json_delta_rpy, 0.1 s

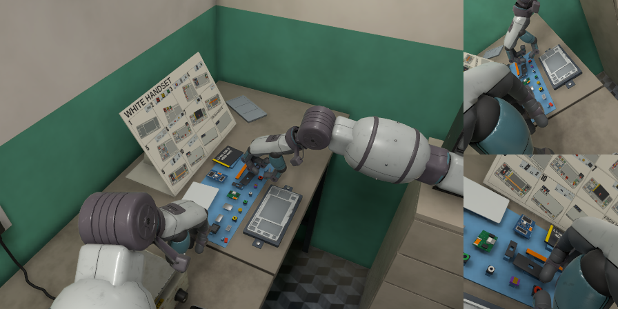R 658 -586 21, 6 -1 -100, 99 -8 7, 4, tips 24 41 133, 26 76 135, 8 54 93. L 641 -190 153, 0 0 -100, -2 100 0, 30, tips 21 -33 153, 30 -83 155, 6 -83 154. Base. Camera 368 145 786, 35 -66 -66, -88 -47 0

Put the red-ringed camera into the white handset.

{"right": {"position": {"x": 0.4, "y": 1.4, "z": -1.6}, "grip": 0.04}}
